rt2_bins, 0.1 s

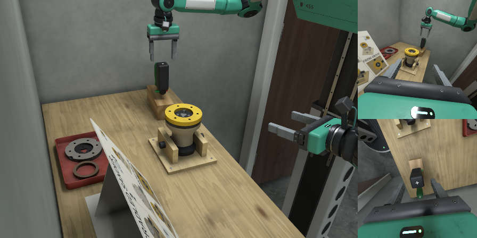R 232 -568 256, 0 0 -100, 93 -37 0, 72. L 300 27 292, 0 -99 -17, -100 0 0, 85. Base. Camera 954 381 710, -56 -65 -52, -77 63 4

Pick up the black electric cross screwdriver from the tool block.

0 126 126 121 127 128 130 88 128 128 128 128 128 128 58 128 128 128
